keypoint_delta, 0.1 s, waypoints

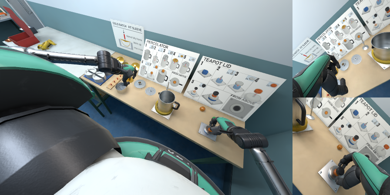R 381 569 175, 0 100 0, 29 0 96, 33, tips 14 23 124, 24 71 125, 6 71 125, -10 42 58, -22 40 53. L -93 419 409, 0 100 1, -52 2 -86, 20, tips 16 -22 107, 17 -71 107, 6 -44 74, -10 -40 66, -22 -39 60. Base. Head 31 54. Camera 1432, -1 82 57, 100 1 0

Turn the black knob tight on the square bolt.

R503498499542500503454500501t500500500i500501500m500500500r500498506l500499504 L499501500498499497503499504t500500500i499500500m500500500r500501499l500500500 B500500500 E502499
